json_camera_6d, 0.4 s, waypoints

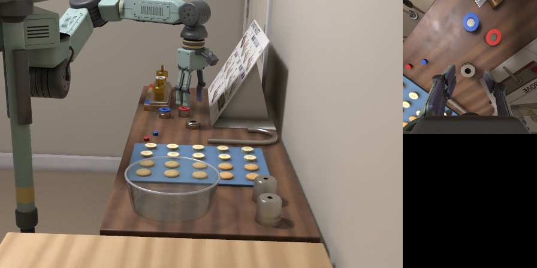R -29 -105 1735, -5 94 34, 65 -23 73, 60. Base. Camera 558, 5 -94 -33
{"arm": {"position": [-0.029, -0.105, 1.735], "rotation": [-0.759, -0.252, 0.601, 0.650, -0.226, 0.726], "gripper": 0.060}, "base": [0.000, 0.000, 0.000]}

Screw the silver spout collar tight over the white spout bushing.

{"arm": {"position": [-0.021, -0.081, 1.729], "rotation": [-0.797, -0.231, 0.558, 0.602, -0.237, 0.762], "gripper": 0.060}, "base": [0.000, 0.000, 0.000]}
